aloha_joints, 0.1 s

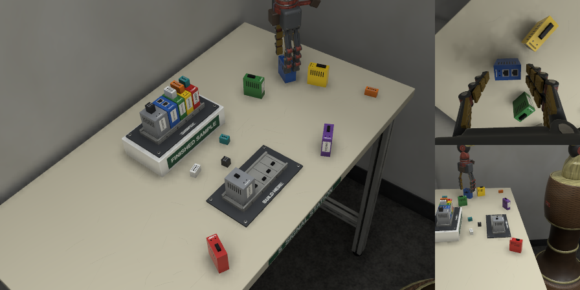R joints 16 45 20 63 0 52 -64, 740 -198 951, 0 0 -100, -74 67 0, 80. Torso joints 305. Camera 245 895 1842, 40 -57 -72, -86 -50 -8
[0.274, 0.778, 0.344, 1.108, 0.003, 0.900, -1.110, 0.61, 0.305]

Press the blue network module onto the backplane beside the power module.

[0.274, 0.785, 0.347, 1.106, 0.003, 0.895, -1.110, 0.36, 0.305]
